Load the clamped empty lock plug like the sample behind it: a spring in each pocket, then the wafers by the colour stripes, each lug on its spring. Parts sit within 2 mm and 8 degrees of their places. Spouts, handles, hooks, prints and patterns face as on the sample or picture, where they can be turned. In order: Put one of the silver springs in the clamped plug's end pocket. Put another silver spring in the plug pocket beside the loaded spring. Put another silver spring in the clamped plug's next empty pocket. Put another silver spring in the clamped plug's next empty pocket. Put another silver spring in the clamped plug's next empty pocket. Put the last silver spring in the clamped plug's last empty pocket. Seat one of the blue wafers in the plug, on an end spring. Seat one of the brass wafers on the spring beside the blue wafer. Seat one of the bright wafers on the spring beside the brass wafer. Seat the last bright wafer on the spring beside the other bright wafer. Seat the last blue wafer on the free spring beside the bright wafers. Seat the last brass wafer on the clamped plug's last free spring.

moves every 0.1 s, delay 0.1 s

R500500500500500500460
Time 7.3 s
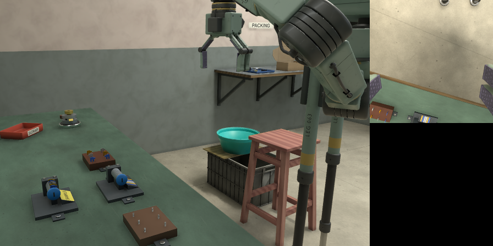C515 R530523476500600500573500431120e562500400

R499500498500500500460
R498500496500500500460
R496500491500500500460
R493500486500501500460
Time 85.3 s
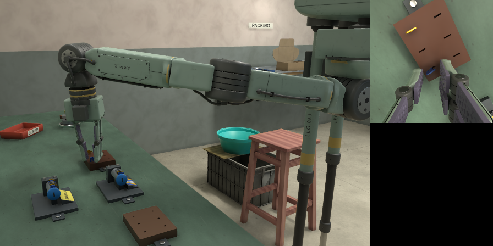C515 R444574451505600503600495508022e529525433

R501503500499466497500
R501503501499480498500
R501502500499491499500
hold
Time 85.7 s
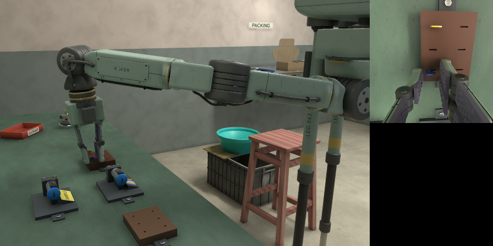C515 R444576451507600504587492549022e528526434

hold
hold
R500500500500500500478
hold
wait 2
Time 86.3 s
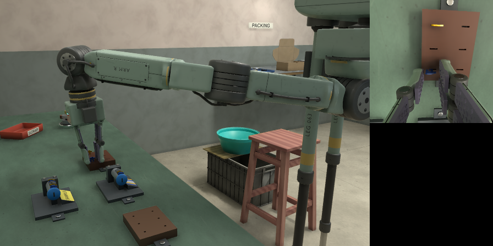C515 R444576451507600503586492550018e528526434

hold
hold
hold
hold
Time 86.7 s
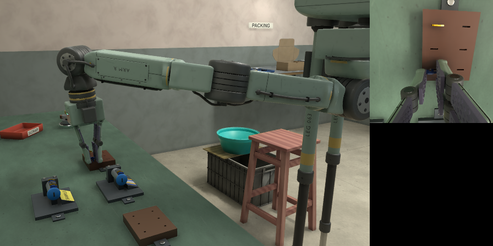C515 R444576451507600503586492550012e528526434

R501500501
R502500501500500501500
R504500502499500501500
R505500503499500502500
R506500503499500501500
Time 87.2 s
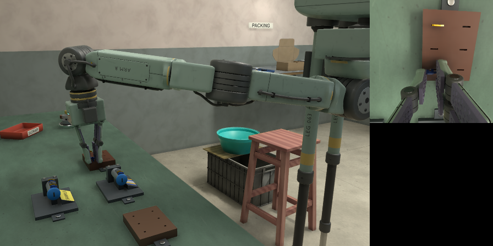C515 R444576451505600503586494550012e529525432

R506500503499500500500
R506500503500501499500
R506500503500501499500
hold
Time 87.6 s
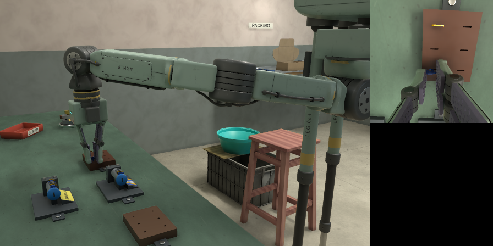C515 R444576451502600501586498551012e531525428

hold
R504499502503501493500
R501498502506501488500
R501498502506500487500
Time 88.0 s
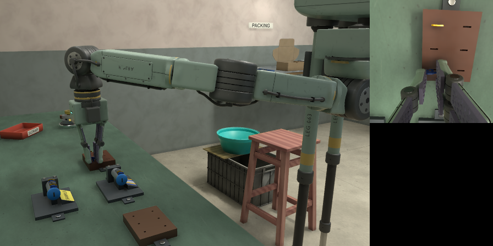C515 R444576451503600502586497550012e530525430

R501498502505500491500
R503498502503500494500e491505552
R505498503e496501535
R503498503500501499500e501499496
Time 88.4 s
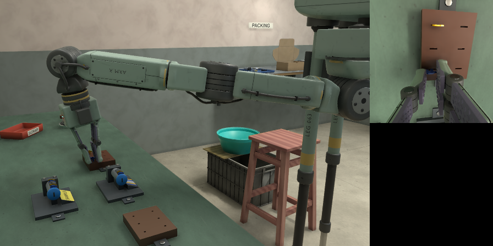C515 R444576451516598508585482550013e524528452

R504498505499501502500e506497457
R507498506498500504500e515493440
R509498507497500507500e518491443
R510498507497501508500e516489456
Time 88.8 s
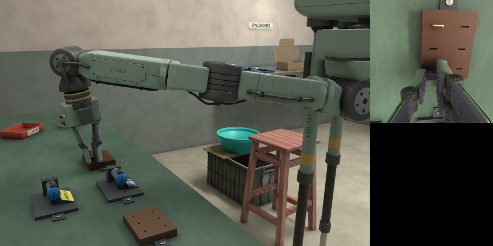C515 R444576451512599505585487550013e526526440

R509498507
R509498507501501499500
R508498507
hold
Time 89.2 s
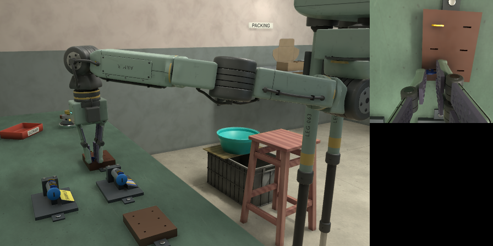C515 R444576451502600501586498551012e531523428

hold
hold
R507498506502502495500
R506498506505502491500
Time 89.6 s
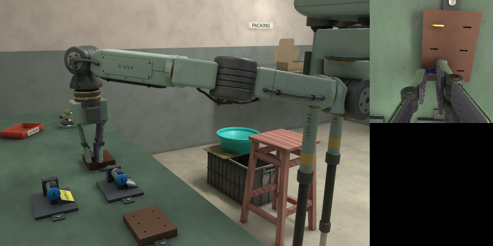C515 R445576451501600501586498551012e531523428

R505498505507501487500
R505499505507501486500
R507498506505501489500
R508498506503501494500
